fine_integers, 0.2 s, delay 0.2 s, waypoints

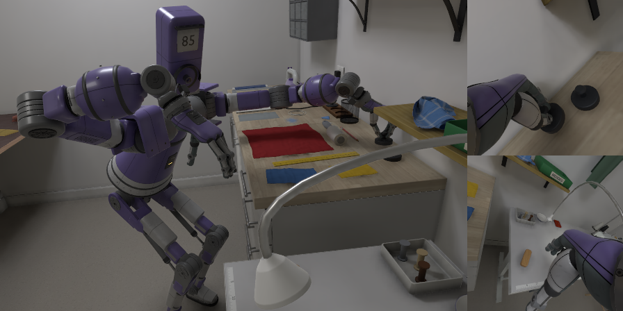R 456 -302 1044, 0 0 -100, 100 0 0, 96, tips 15 -12 123, 21 106 124, 4 106 125, -13 107 122. L 756 342 924, 11 3 -99, -95 -29 -12, 7, tips 16 -41 124, 21 -64 125, 4 -62 125, -13 -58 122. Base. Camera 872 -857 1368, -49 78 -40, 86 50 -8
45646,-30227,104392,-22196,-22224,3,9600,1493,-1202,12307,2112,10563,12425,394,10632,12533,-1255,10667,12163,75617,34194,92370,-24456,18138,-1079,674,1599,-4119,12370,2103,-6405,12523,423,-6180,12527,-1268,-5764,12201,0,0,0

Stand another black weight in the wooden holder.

45589,-30257,104410,-22198,-22226,-9,9600,1492,-1200,12307,2112,10562,12425,393,10631,12533,-1256,10666,12164,71275,37674,95965,-24462,18091,-1064,0,1649,-5158,12020,2104,-5749,12374,422,-5780,12368,-1267,-5772,12199,10,29,-5
